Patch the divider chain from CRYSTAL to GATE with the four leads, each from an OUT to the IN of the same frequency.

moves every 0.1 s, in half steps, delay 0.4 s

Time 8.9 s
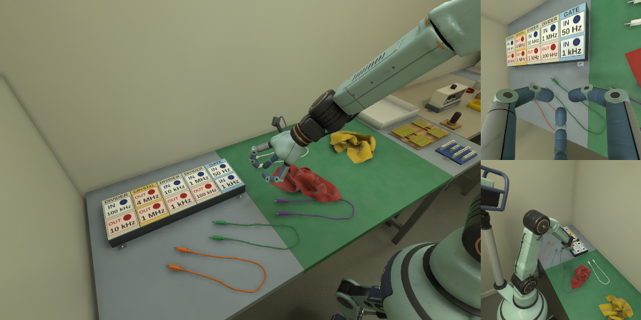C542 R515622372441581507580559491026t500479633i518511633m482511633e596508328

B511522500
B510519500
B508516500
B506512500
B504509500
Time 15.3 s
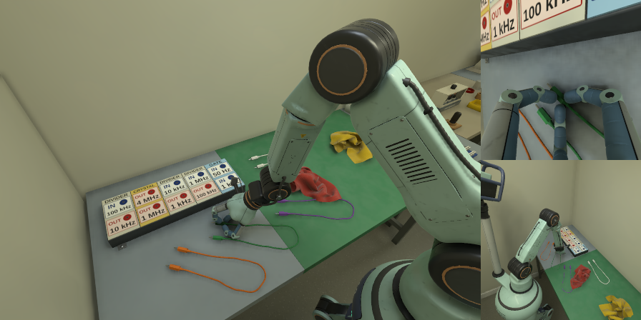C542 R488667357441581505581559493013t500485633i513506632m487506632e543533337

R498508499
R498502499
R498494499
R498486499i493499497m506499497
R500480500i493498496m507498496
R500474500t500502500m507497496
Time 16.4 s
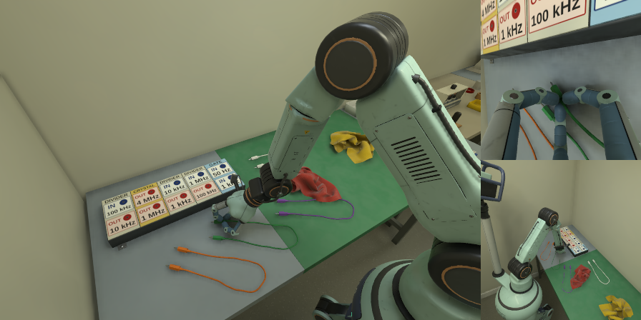C542 R488664357441581505581559493008t500488631i511505632m490505632e545530335

R500494500t500505497i490495492m511495492
Ri489495492
Rt500506497i488494491m512494491
Rt500506496i488494490m512494490
Rt500507496m513494490
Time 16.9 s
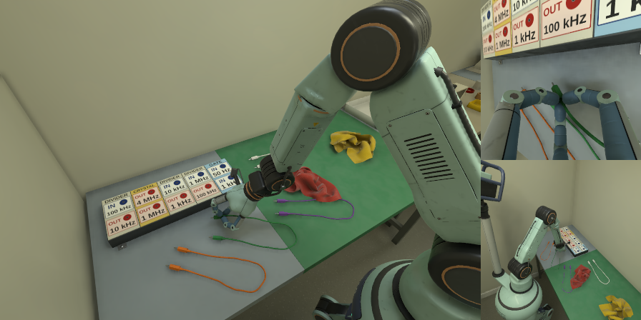C542 R488657357441581505580559493007t500488632i511505632m490505632e549526333

Ri487494490
hold
hold
R496478499501492502500
R492456498502484507500
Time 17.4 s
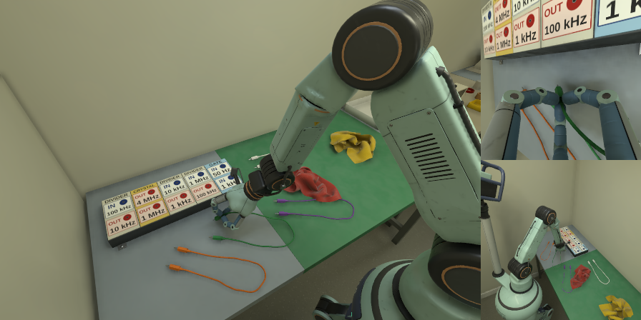C542 R488657357441581505580559493007t500488632i511505632m490505632e549526333

R482448497504470514500
R470450496505458518500
R457458492506448516500
R451466489506442514500
R450474484507438510500
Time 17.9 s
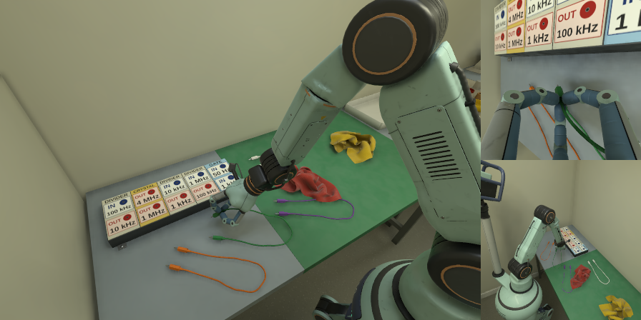C542 R486650356438579501579562501007t500488632i511505632m490505632e551523331

R449478482509438507500
R449480484513440499500
R447480487516440494500
R447482496522442489500t500506496i487493489
R446486508527446485500
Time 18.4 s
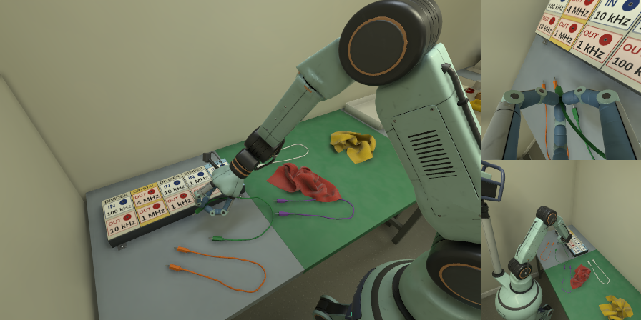C542 R474640352436572472559569542007t500488632i511505632m490505632e552525334

R446486516533454480500
R445488520537458479500
R444488524544464477500
R445490526550472478500
R443494528555478480500
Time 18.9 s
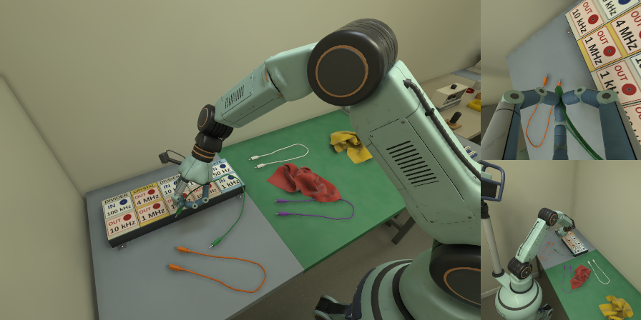C542 R461636351464584459532552579007t500488632i511505632m490505632e542533335

R440498529557484483500
R440506531554490486500
R444516530546496490500
R456528525528498495500
R470534519513500499500
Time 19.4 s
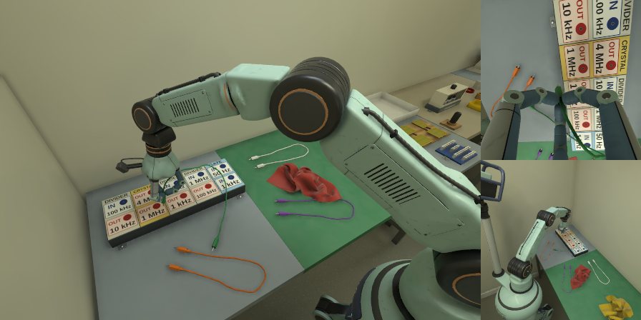C542 R446634359492600495513506599007t500488632i511505632m490505632e528544329

R486530513
R494522507
R498512501
hold
R500502500
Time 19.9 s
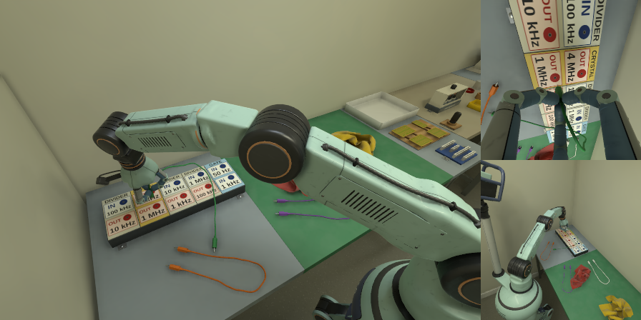C542 R435639367499597522510478597007t500488632i511505632m490505632e516562324

hold
R500500500
hold
hold
R501508498498500499500
R502516494496500499500
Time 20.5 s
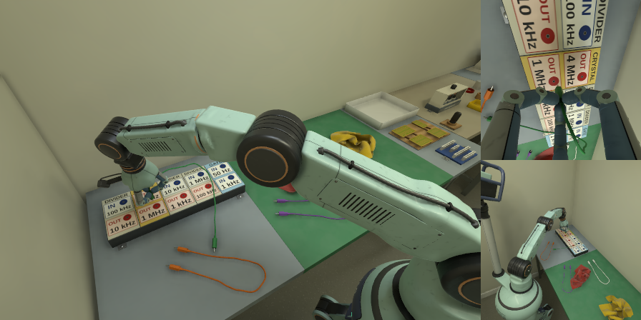C542 R434642368498597522510478597007t500488632i511505632m490505632e515564324

R503520497
R504522499498500499500
R504516501
R503510503
R505508504
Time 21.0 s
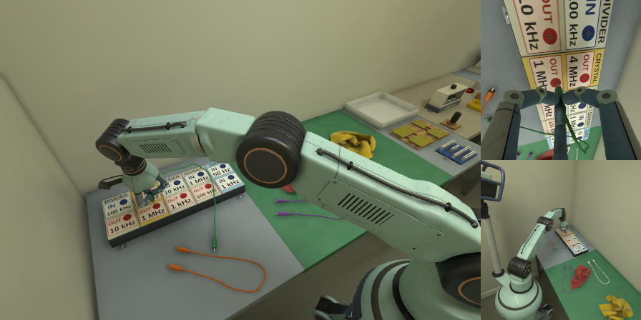C542 R435644367499598521510479597007t500488632i511505632m490505632e515565325

R505510504
R503508503
R502508501t500505497i487492488
hold
R498504499
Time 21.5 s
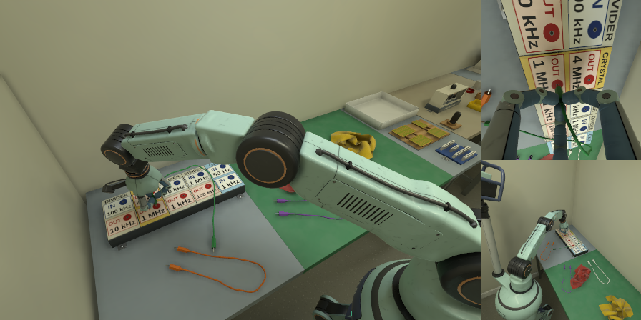C542 R436648367499598520510480597007t500488632i511505632m490505632e515566325

hold
hold
hold
hold
R500504500
